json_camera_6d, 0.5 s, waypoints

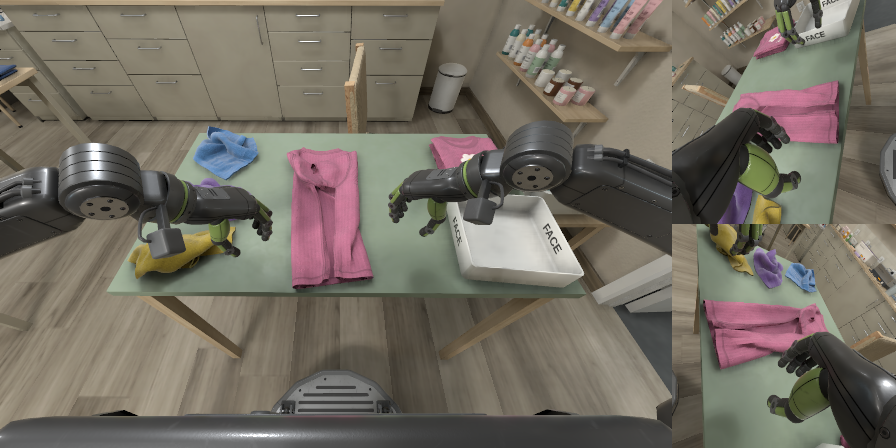R 143 -2 491, -3 63 78, -77 -51 38, 41, tips 15 19 124, 21 75 125, 4 75 126, -13 76 122, -28 78 109. L -156 32 461, 3 63 78, -75 53 -40, 41, tips 14 -19 125, 21 -75 126, 4 -75 126, -13 -75 122, -28 -77 109. Base. Head 0 52. Camera 521, 0 -62 -79
{"right": {"position": [0.143, -0.002, 0.491], "rotation": [-0.638, 0.590, -0.495, -0.770, -0.511, 0.383], "gripper": 0.041, "thumb": [0.015, 0.019, 0.124], "index": [0.021, 0.075, 0.125], "middle": [0.004, 0.075, 0.126], "ring": [-0.013, 0.076, 0.122], "little": [-0.028, 0.078, 0.109]}, "left": {"position": [-0.156, 0.032, 0.461], "rotation": [0.663, 0.568, -0.487, -0.748, 0.529, -0.401], "gripper": 0.041, "thumb": [0.014, -0.019, 0.125], "index": [0.021, -0.075, 0.126], "middle": [0.004, -0.075, 0.126], "ring": [-0.013, -0.075, 0.122], "little": [-0.028, -0.077, 0.109]}, "base": [0.000, 0.000, 0.000], "head": [-0.001, 0.906]}

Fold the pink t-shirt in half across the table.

{"right": {"position": [0.063, 0.066, 0.538], "rotation": [-0.899, 0.283, -0.335, -0.428, -0.737, 0.523], "gripper": 0.040, "thumb": [0.015, 0.019, 0.124], "index": [0.021, 0.075, 0.125], "middle": [0.004, 0.074, 0.126], "ring": [-0.013, 0.076, 0.122], "little": [-0.028, 0.077, 0.109]}, "left": {"position": [-0.080, 0.082, 0.523], "rotation": [0.966, 0.125, -0.225, -0.237, 0.773, -0.588], "gripper": 0.040, "thumb": [0.015, -0.019, 0.125], "index": [0.021, -0.074, 0.126], "middle": [0.004, -0.074, 0.125], "ring": [-0.013, -0.075, 0.122], "little": [-0.028, -0.077, 0.109]}, "base": [0.000, 0.000, 0.000], "head": [-0.002, 0.906]}
